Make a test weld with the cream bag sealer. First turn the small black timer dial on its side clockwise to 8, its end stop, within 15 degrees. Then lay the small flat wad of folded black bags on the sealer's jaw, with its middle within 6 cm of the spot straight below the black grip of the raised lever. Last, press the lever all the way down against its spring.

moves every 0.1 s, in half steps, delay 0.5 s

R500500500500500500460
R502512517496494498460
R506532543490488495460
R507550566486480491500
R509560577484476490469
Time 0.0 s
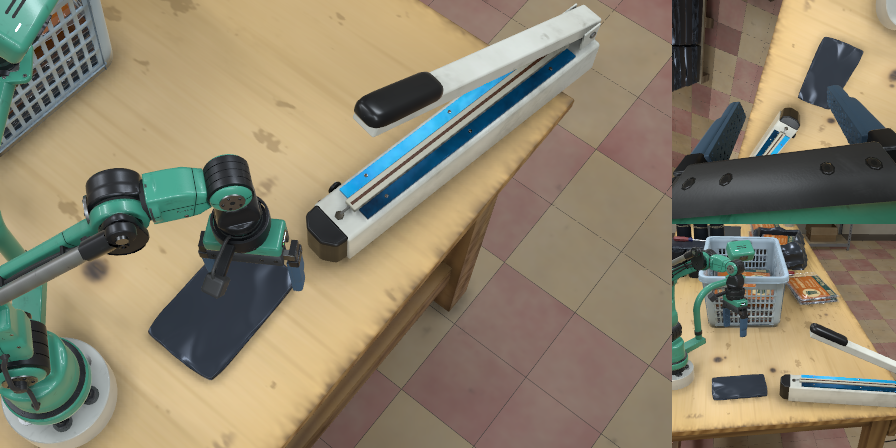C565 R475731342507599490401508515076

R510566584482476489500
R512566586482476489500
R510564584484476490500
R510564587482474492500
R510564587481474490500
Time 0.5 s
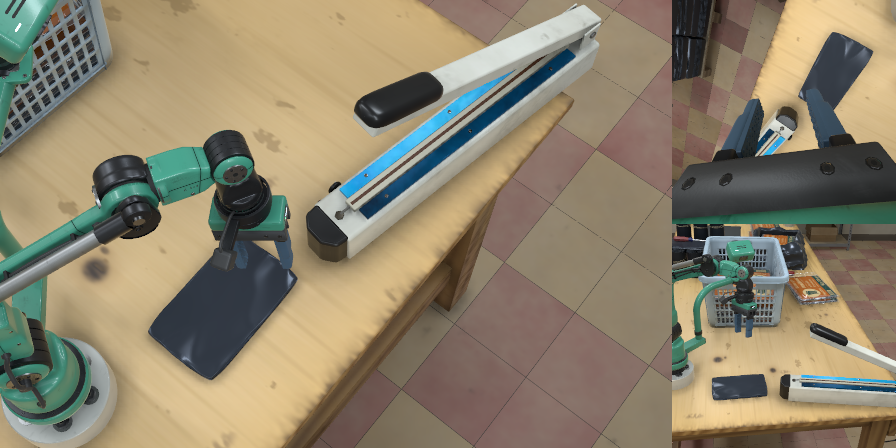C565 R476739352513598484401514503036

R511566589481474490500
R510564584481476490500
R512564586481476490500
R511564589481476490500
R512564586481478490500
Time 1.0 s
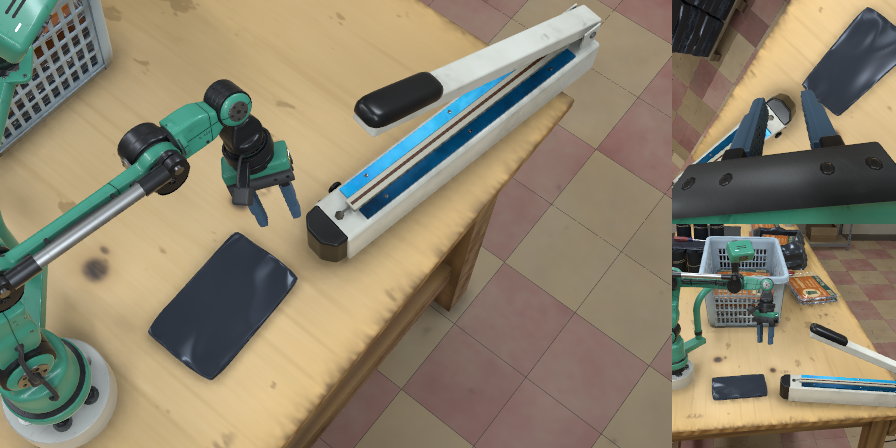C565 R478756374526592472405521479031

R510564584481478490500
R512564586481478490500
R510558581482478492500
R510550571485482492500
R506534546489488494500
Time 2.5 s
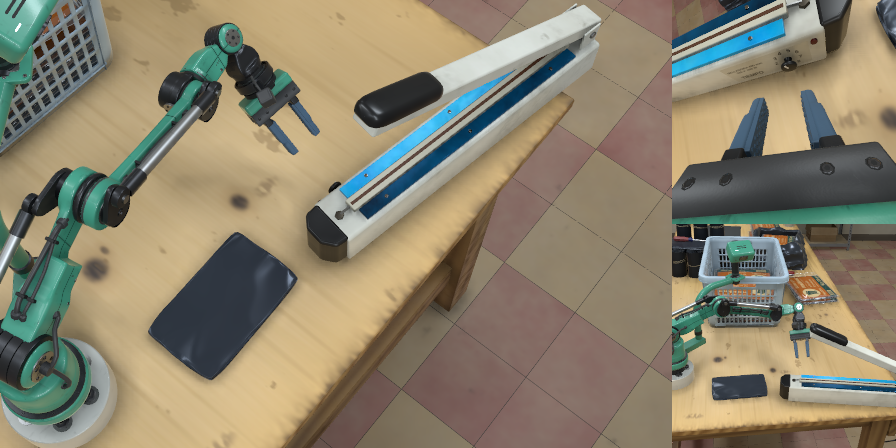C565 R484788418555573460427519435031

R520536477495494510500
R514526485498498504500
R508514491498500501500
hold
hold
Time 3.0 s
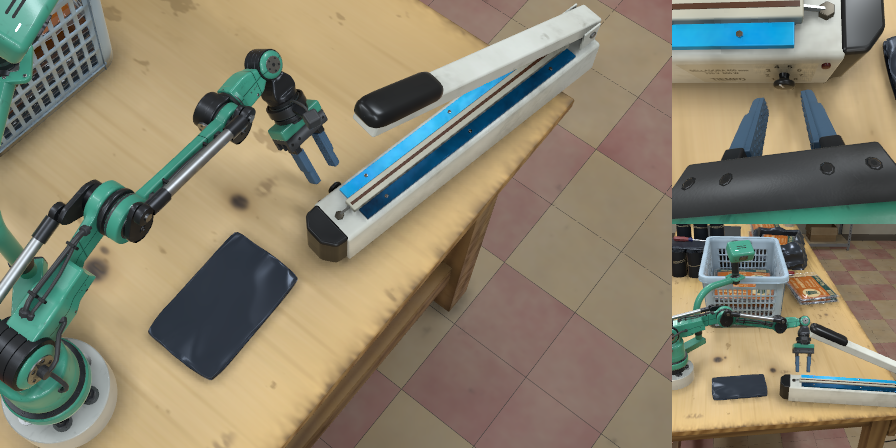C565 R491799410542578454436490424031

hold
R500500500500500500486
hold
hold
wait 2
R501500502500500500492
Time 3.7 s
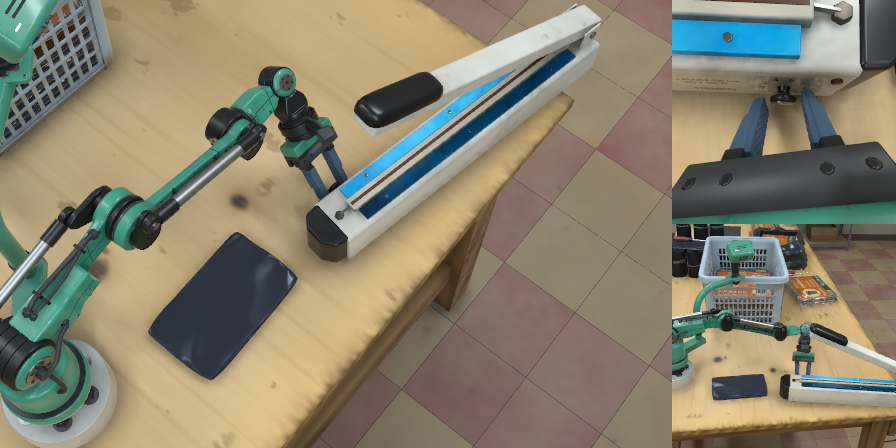C565 R494803407540579453438486423031

R503500503509504489500
R504500502525508470500
R506500500537512457500
R506500500540516454500
R506500500541518453500
R504500499543516455500
R503498500544516456500
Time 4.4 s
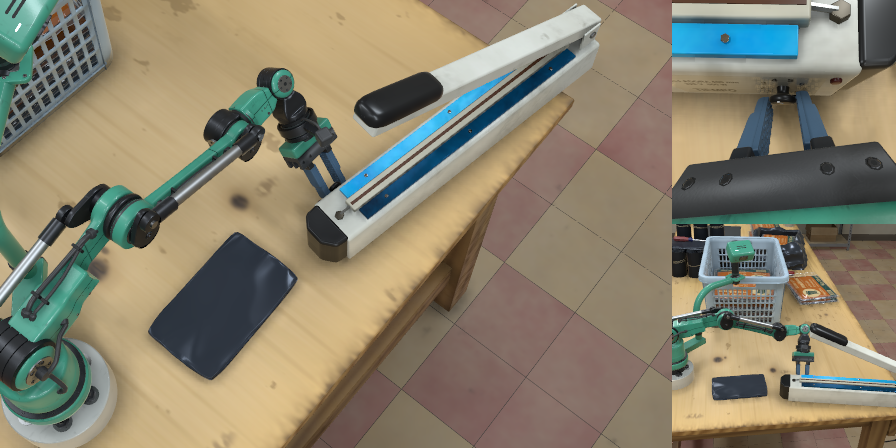C565 R494803407543579456436492424022

R503498500545516458500
R503498500547516456500
R503498500547514456500
R501498502547512459500
R501498502549512459500
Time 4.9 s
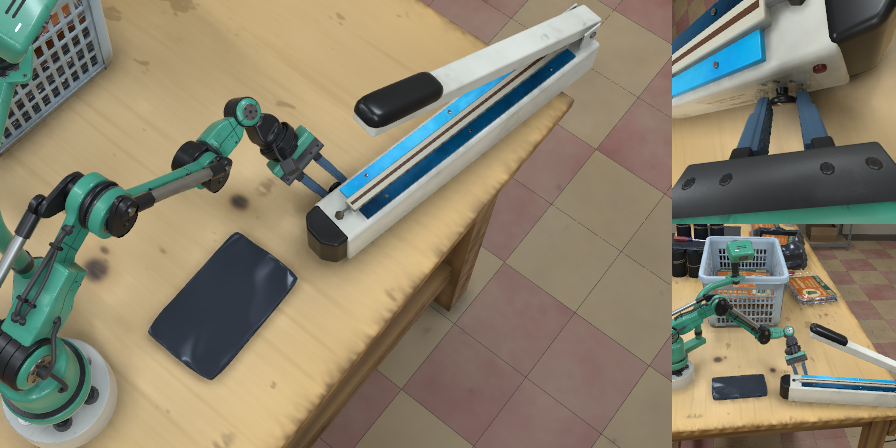C565 R495803407569568476436544438023

R500498503551510461500
R500498503551510461500
R497498503540506470510
R497500503522504486508
hold
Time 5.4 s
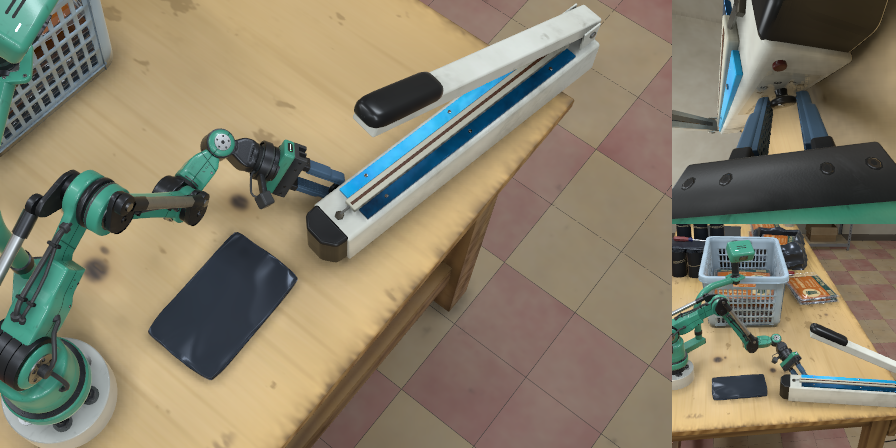C565 R495802407589544491456585472023

R497502503501500502500
hold
R500500500
R502500499485498513500
R503502497458494534500
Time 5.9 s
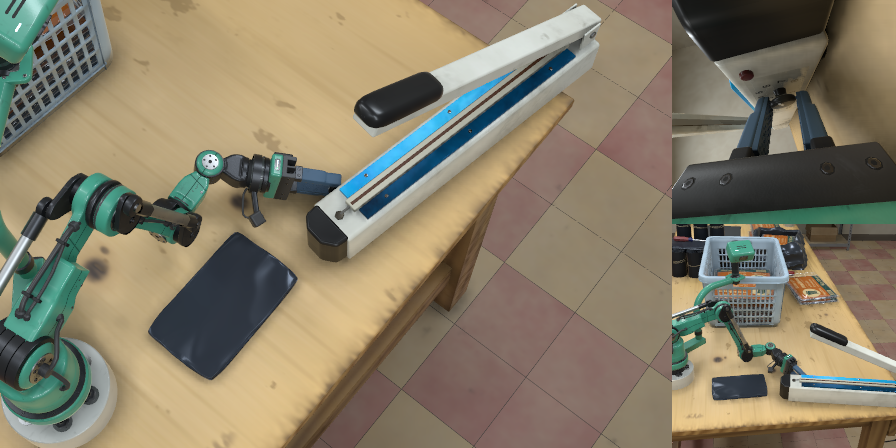C565 R496802408597522496478597503022

R502504496440490550500
R499504496433486557500
R497504497434484558500
R497504497435482560500
R496504498438480563500
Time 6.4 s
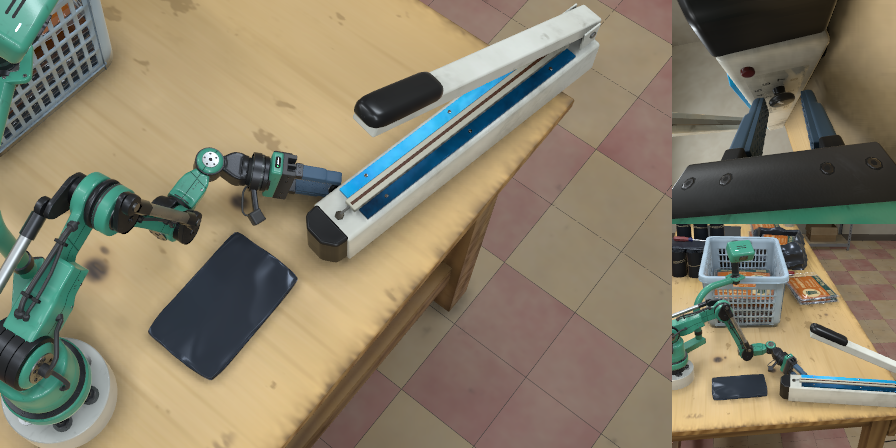C565 R495802408596528495472596496031

R496502498439480564500
R496500498442478562500
R497500500447480560500
R496500501457484551486
R497500500477490528500
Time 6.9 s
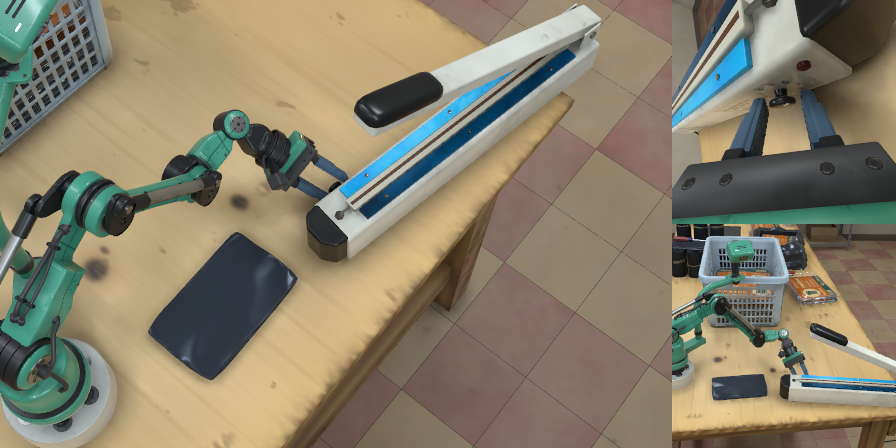C565 R495803407573565478436553444031

hold
R500500500
hold
hold
R501500502506502492500
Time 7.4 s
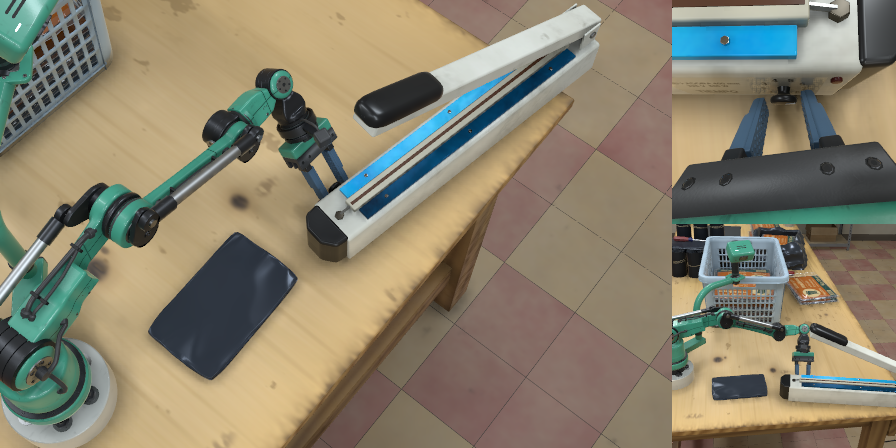C565 R494803407541579454437488423031

R503500500520508474492
R504500502534512460500
R506500500541516453500
R506500500543516452500
R504500499544516453500
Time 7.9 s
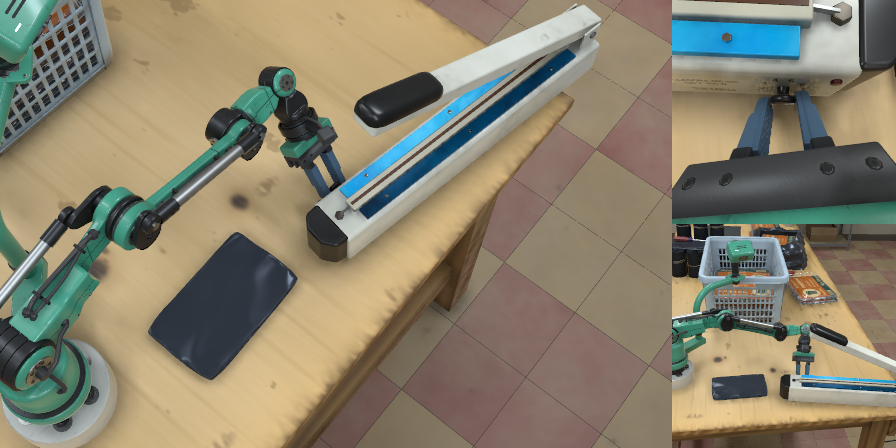C565 R494803407540579453438486423022

R503500500544516456500
R503500500545516458500
R503498500544516459500
R503498500547516459500
R503498500547514459500
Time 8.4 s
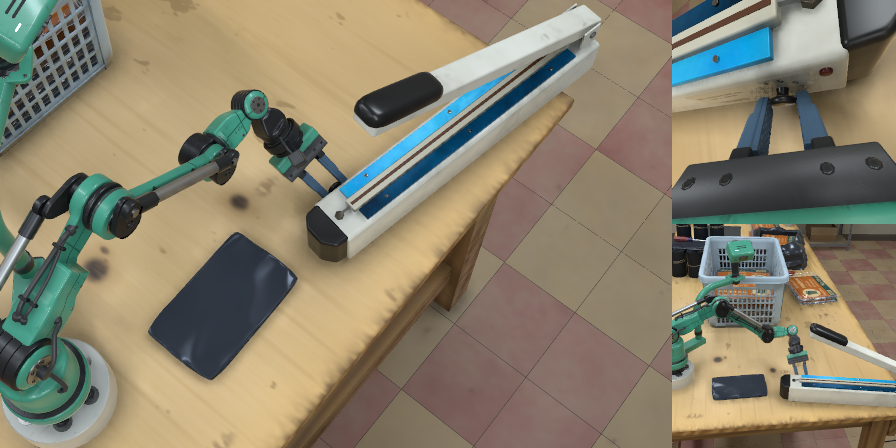C565 R495803407564571472434533432023

R501498502549512459500
R500498503549510459500
R500498503551510461500
R498498504543508467500
R497500503525504480500
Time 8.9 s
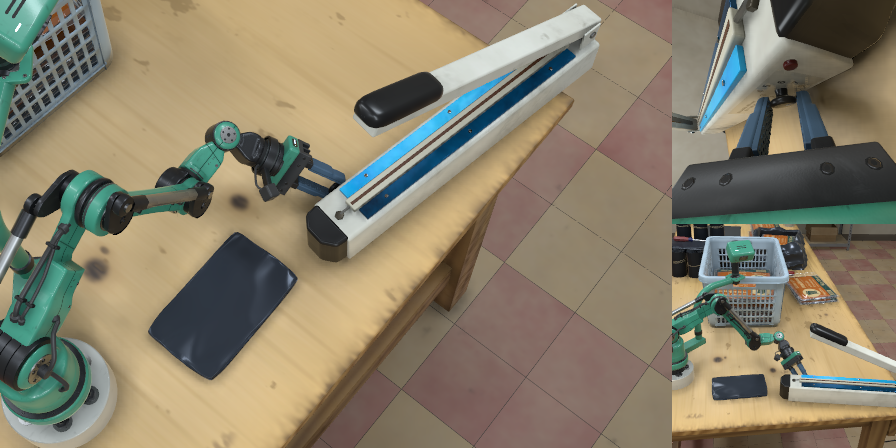C565 R495803407585551488449577463023

hold
hold
R496502501500500500510
R496502501500500500509
hold
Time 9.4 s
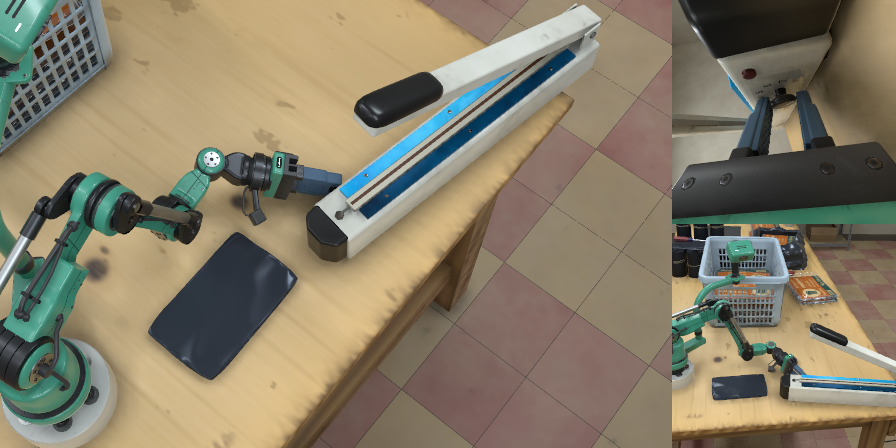C565 R496802408597524496476597502023

hold
R498498501498500501500
R484488503492502512500
R463476506483504529540
R445474492475504544540
R439478471471504549540
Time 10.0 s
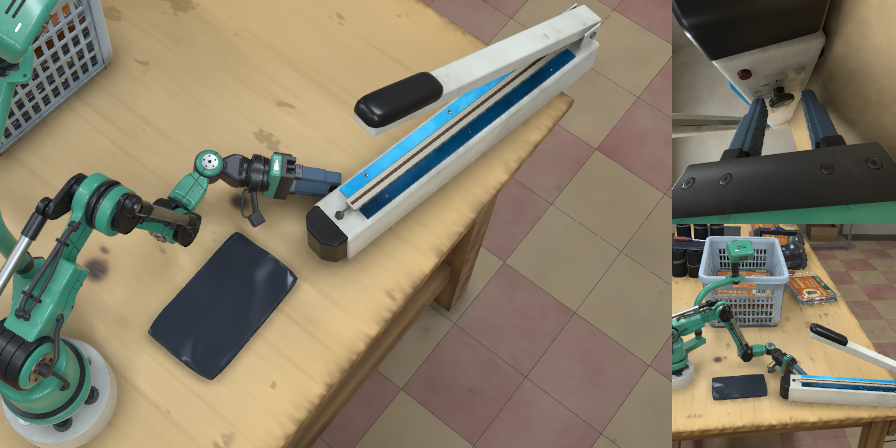C565 R495802408597523496477597503031

R437486449468504552535
R437492438468504552500
R438494432468504552500
R438494429470504551500
R438494427468506552500
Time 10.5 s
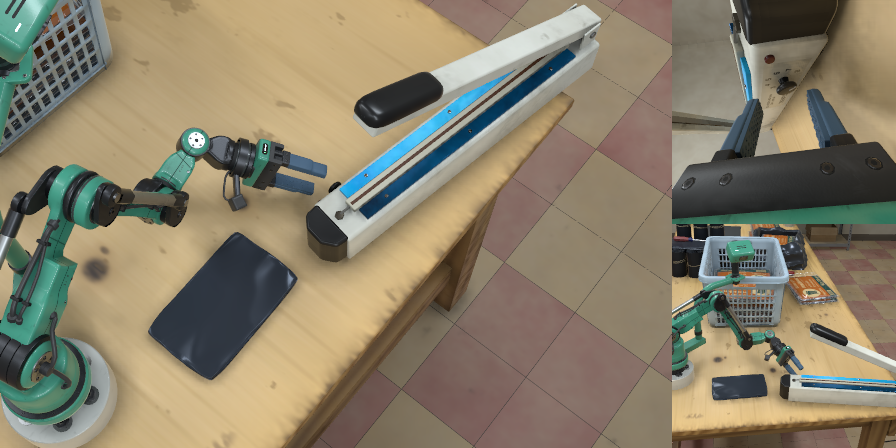C565 R487798407590543489456590491052

R438494427468506552500
R438492427468506552500
R437490428470504551500
R443490435473504545500
R451490444476504540500
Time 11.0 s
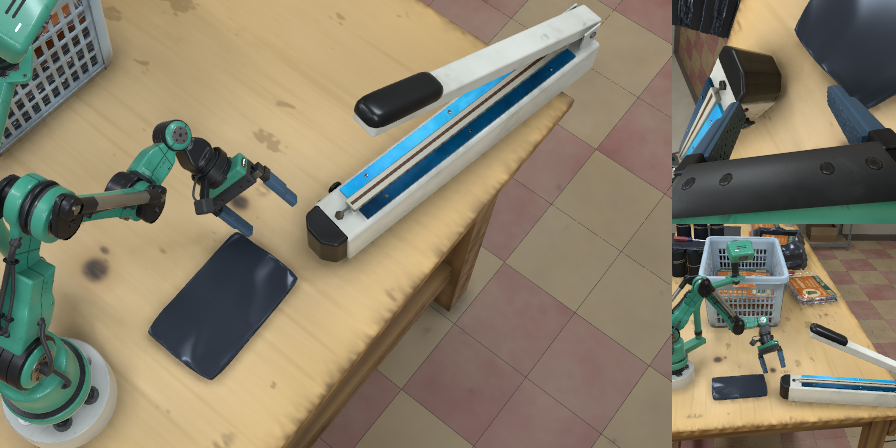C565 R471796390562573470422556472076

R470494465484502525500
hold
R499500498498502501500
hold
R502502499500500500500
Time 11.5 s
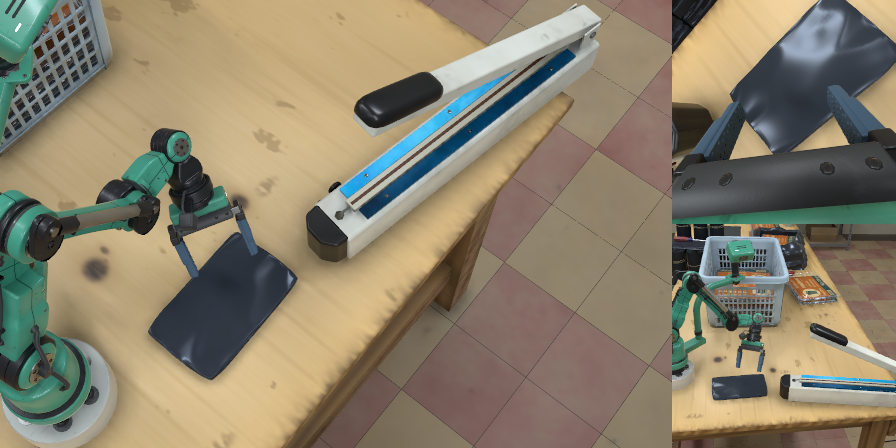C565 R454793371524581446406505467076

R505518490
R510538481
R510552478
R508556479
R505550488
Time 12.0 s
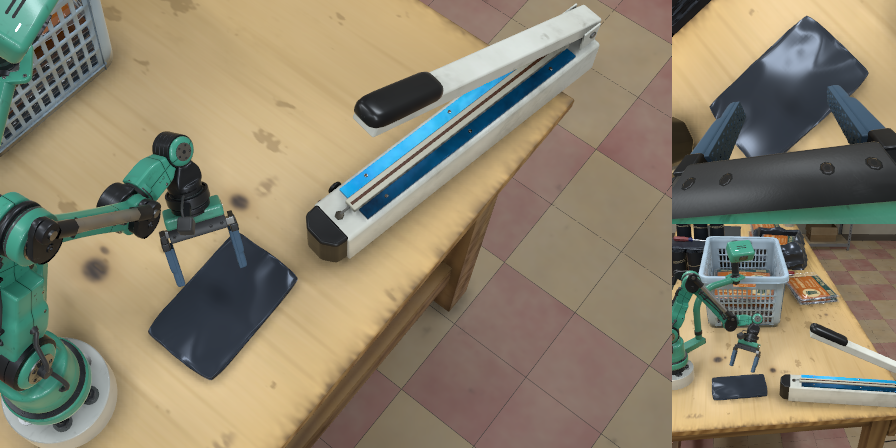C565 R453793369519580443405500468076

R503542495
R502530499
R500518500
R500512500
R500512500501500502490
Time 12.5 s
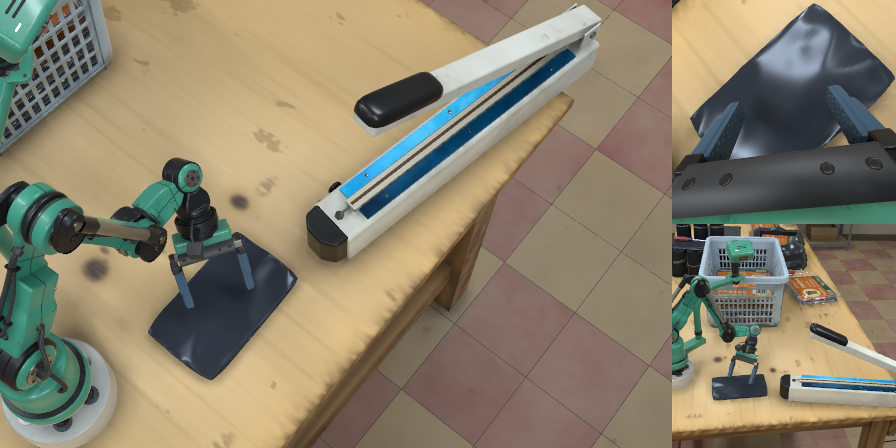C565 R455804364520580443406500467076

R499512498501500502490
R500512500501500502490
hold
R500512500501500502490
R500512497501500502490
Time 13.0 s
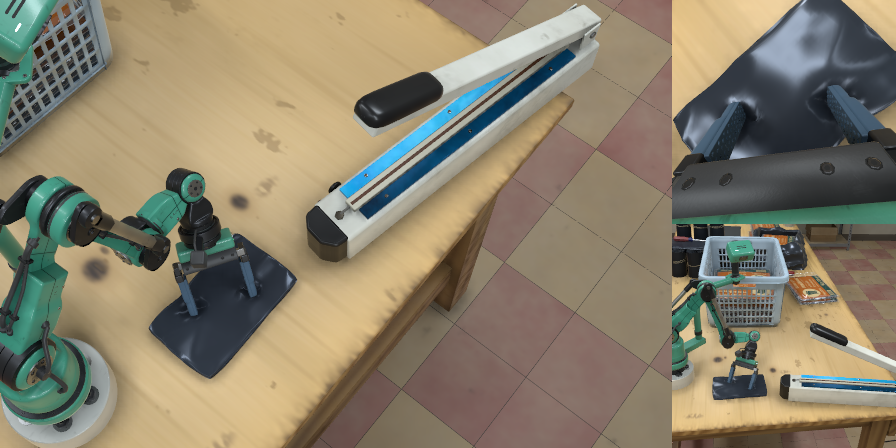C565 R455808364520579443406500467076

R502512499501500502490
R502512499501500502490
R502512499503500500490
R502510499504500502490
R500510500504500502490
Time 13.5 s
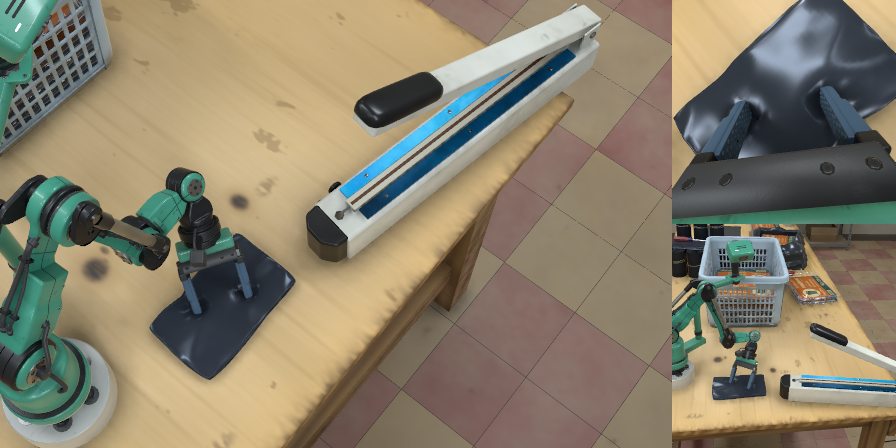C565 R455808364520579442405500468059

R502510499501500502490
R500510500500500500490
R499508498501500502490
R499510498501500502490
R500510500501500502490
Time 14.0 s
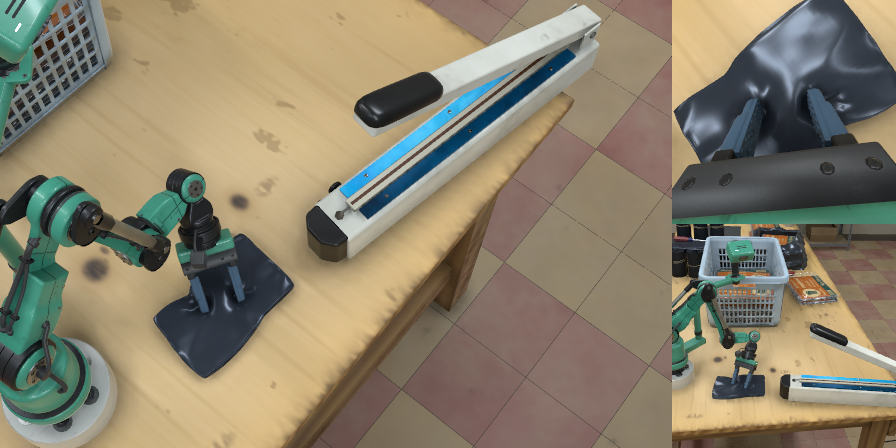C565 R455809364520580443405500468040

R502510499501500502490
R502510499503500503490
R500510500503500503491
R500510500501498502492
R500510500501498502493
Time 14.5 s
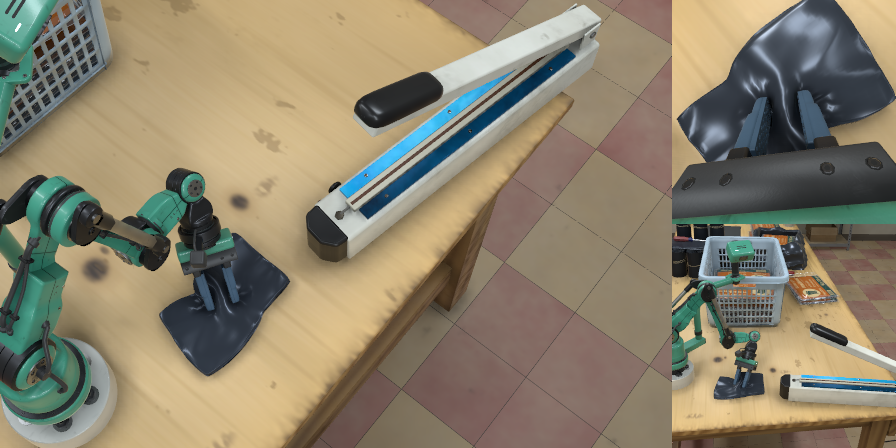C565 R455809364520579442405500468022

R500510500501500502495
R500510500503500500495
hold
hold
hold
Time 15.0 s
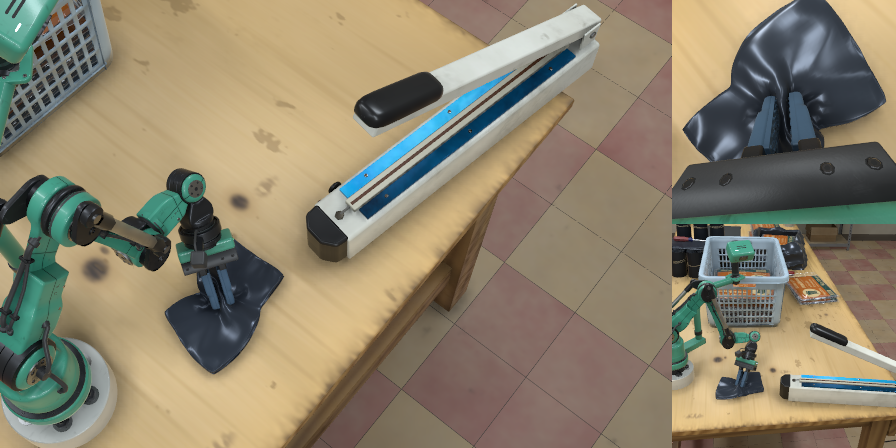C565 R455809364520579442405500467010

R502484499501496502500
R503456500500492500500
R503426500497488497500
R503406500496484495500
R505396503495482497500
R510396515493478495500
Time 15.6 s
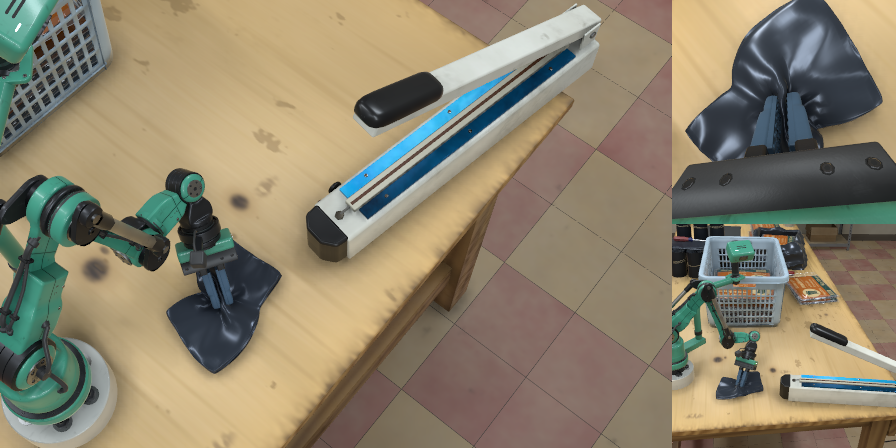C565 R455809364520579442405501467007

R527418540492472491500
R544444568491466489500
R555472587489464491500
R559488594489462491500
R558498596491462489500
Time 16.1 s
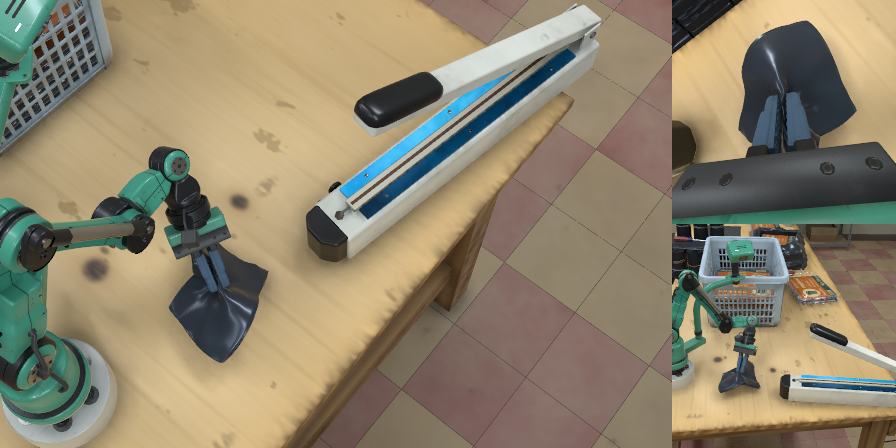C565 R456787365529577444410501455006

R559498597491462489500
R559498597491462489500
R562498597491462489500
R569500591492464491500
R577502576491466492500
